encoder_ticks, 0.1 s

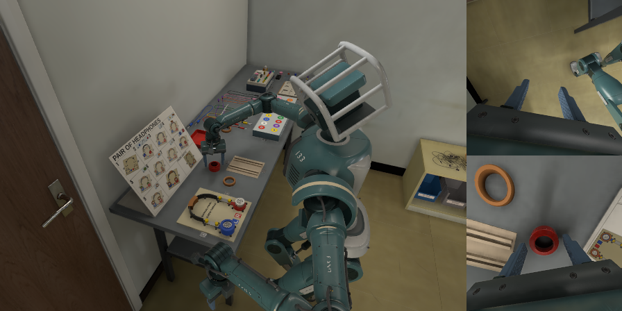R joints 77 47 -86 94 -99 85 -64, 491 -236 35, 0 0 -100, 93 37 0, 69. L joints 73 96 -83 127 84 -80 -4, 304 400 66, 1 1 -100, -59 -81 -1, 57. Torso joints 345. Base. Camera 177 812 950, 16 -76 -62, -98 -20 0
2925,2579,1070,3112,919,3016,1314,69,2873,3135,1101,3496,3007,1135,2008,57,345,0,0,2048

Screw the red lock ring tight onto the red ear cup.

2916,2582,1069,3114,913,3000,1312,43,2873,3135,1101,3496,3007,1135,2007,57,345,0,0,2048
